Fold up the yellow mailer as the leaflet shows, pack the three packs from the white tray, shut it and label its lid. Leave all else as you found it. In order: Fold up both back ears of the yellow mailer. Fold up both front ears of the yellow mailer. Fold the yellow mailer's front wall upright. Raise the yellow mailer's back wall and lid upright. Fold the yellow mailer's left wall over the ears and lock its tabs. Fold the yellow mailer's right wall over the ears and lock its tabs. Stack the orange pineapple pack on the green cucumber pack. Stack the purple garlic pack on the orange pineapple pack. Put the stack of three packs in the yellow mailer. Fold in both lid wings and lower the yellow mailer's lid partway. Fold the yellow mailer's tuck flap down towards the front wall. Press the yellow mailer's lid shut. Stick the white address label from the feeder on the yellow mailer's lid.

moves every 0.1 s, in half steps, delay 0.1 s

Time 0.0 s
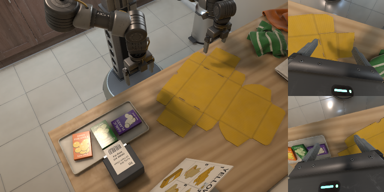C557 R489712412500600500582500558110e434618406 L580722467500600500582500558110e544685533

hold
L503496497499502497500
L518486481493512491500
L539466453487532478500
L559440422480552463500
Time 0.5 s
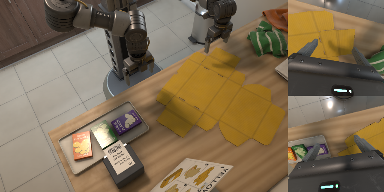C557 R489712412500600500582500558110e434618406 L582720464505600496585498552110e545685533

L569414394474572450500
L567388376474592439500
L554370366478608428500
L530366373485620420500
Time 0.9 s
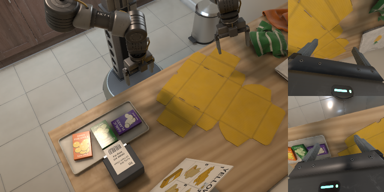C557 R489712412500600500582500558110e434618406 L597697437535586463591459492110e565675527

L505374389493630414500
L487400420506630415500e613414501
L479434458520628418500e609404506
L484472498532620426500e601400514
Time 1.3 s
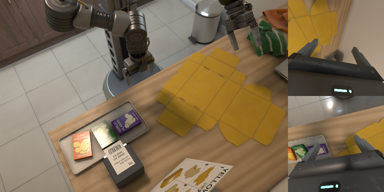C557 R489712412500600500582500558110e434618406 L596676419531566432513426434110e589657527

L496502535539608436500e590402523
L512520566544596446500e577406529
L524528584545580459500e564416530
L529526588540562472500e550428527
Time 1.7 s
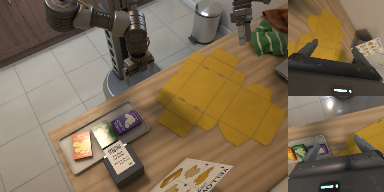C557 R489712412500600500582500558110e434618406 L597679430513577437438457434110e606638532

L529520577534544483500e536446524
L523514558525530490500e522460515
L513508533515516495500
hold
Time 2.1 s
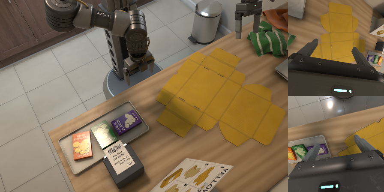C557 R489712412500600500582500558110e434618406 L602682443508586449420475445110e611630536

L499500502
hold
hold
B500500498
B500500493
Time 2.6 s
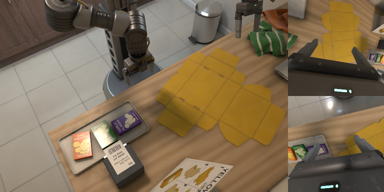C557 R489712412500600500582500558110e434618406 L602682443507586450420475445110e611630536

B500500483
B500500472
R496500499 B500500462
R494500498 L495498496 B500500453
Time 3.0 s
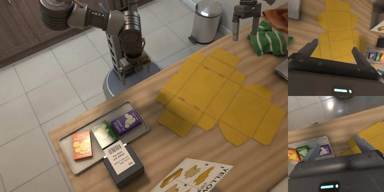C557 R481712411500600500585500553110e423618408 L596682435504586450417475450110e610630525

B500500444
L496500499 B500500438
R497500501 B500500432
B500500427
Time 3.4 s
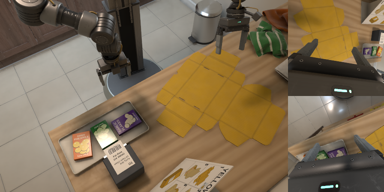C557 R456712410500600500593500537110e398618419 L574682414496586450410475465110e602630498

L498498499 B500500423
B500500419
B500500419
B500500419
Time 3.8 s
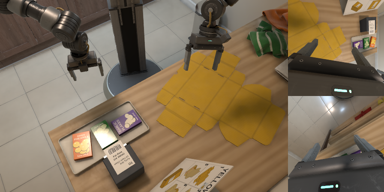C557 R424712416500600500599500515110e369618438 L539682392484586452404475487110e586629468

B500500421
B500500425
B500500429
B500500434
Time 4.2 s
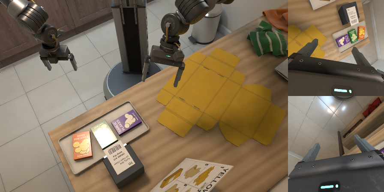C557 R394712429500600500600500491110e346618463 L500682379474586457404475510110e564629442

B500500441
B500500449
L504500501 B500500457
R503498499 B500500467
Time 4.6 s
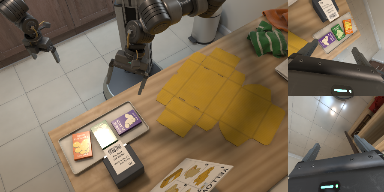C557 R376712442500600500597500476110e336618479 L474682376467586462406475524110e550629431

B500500477
R505498498 L504500500 B500500487
L506500500 B503500496
R503500499 B511500500
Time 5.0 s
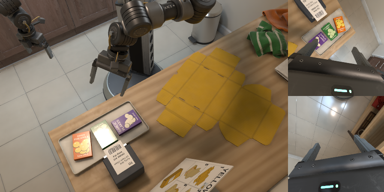C557 R369712449500600500595500469110e331618489 L461682376465586464408475531110e541630424

B524500501
B537500500
B549500500
B555500500
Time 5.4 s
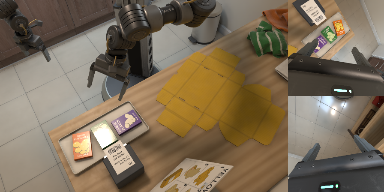C557 R366711438500600499595500469110e326618475 L458681366464586464408475532110e537630410

B558500500
B557500500
B552500500
B545500500
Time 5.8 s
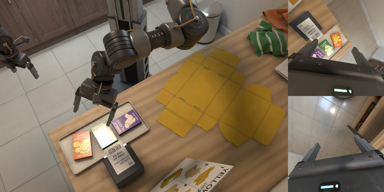C557 R357712413500600500595500469110e319618452 L450682341464586464408475531110e529630388

L500496504 B535500500
B521500500
B508500501
B501500505
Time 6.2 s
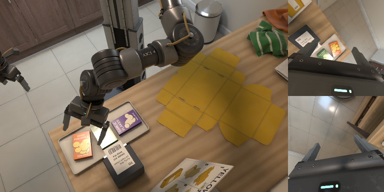C557 R353712401500600501595500469110e316618442 L445683328465587465408475531110e526629378

B499500513
B499500522
R502502494 B500500530
L503506493 B500500538
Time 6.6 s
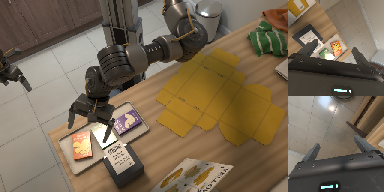C557 R358711399500600500596500473110e320618434 L454681331466586462407475527110e533629383

B500500546
B500500552
R504496506 L504496506 B500500558
R503496503 B500500564
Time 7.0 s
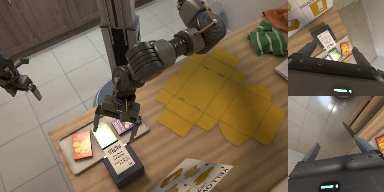C557 R374712385500600500599500487110e332619415 L479682332472586458404475514110e551629397

B500500570
B500500573
B500500577
R502500501 L503498503 B500500579
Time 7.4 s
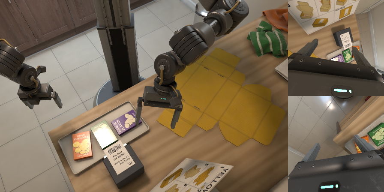C557 R401712372500600500600500508110e354618392 L515682342481586453403475493110e571630421

B500500583
R501498503 B500500584
B500500583
B500500583
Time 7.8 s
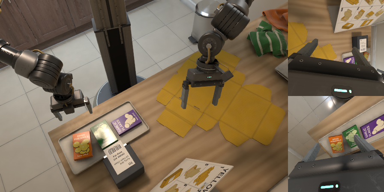C557 R435712364500600500595500533110e385618371 L553682363493586450408475469110e588629454

B500500582
B500500580
B500500575
B500500573
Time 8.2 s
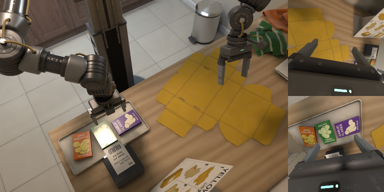C557 R465712364500600500585500552110e410618361 L580682388504586450417475451110e595629480

B500500569
L498500499 B500500564
B500500557
R497500501 L498500499 B500500549
